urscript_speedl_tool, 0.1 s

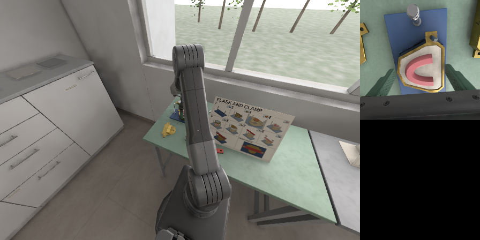R 37 659 694, 0 100 0, 43 0 90, 97. Base. Camera 1564, 0 73 68, 100 0 0

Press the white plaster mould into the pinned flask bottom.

speedl(in_tool([0.000, 0.000, 0.000, 0.00, 0.00, 0.00]), a=5)
rq_move(28)
set_base([0.000, 0.000, 0.00])
